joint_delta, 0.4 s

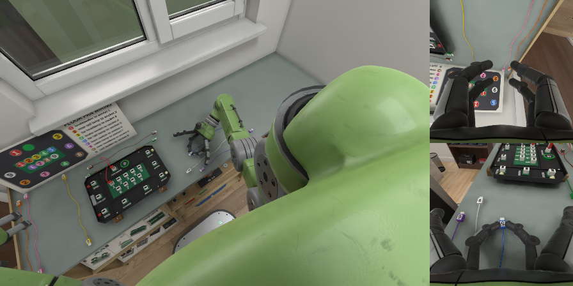R joints 25 -9 68 18 107 -145 27, 429 -162 29, -16 85 -51, 98 18 0, 126, tips 19 -98 131, 18 103 128, -18 14 146, -18 -9 145. L joints 39 -27 70 78 53 -116 -75, 474 434 147, 49 8 -87, -17 98 0, 30, tips 18 23 147, 18 -23 146, -18 -23 147, -18 23 147. Torso joints 639. Base. Camera 85 -39 728, 39 -29 -87, -60 -80 0

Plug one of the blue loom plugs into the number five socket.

R463459607509511480539500t500500500i500500500m500488495r500515493 Lt500500500i500500500m500500500r500500500 B500500500
